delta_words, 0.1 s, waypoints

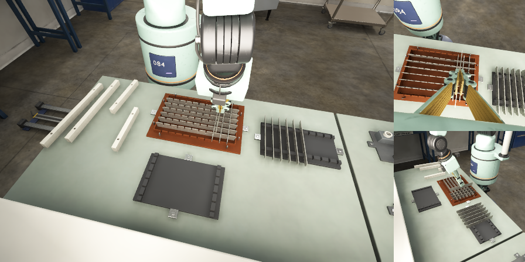R 94 479 474, 11 91 41, 98 -2 -22, 1. Camera 581, 2 79 61, 100 -3 0

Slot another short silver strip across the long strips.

R left 30 down 10 away 9 ccw 1 tipleft 2 close 1
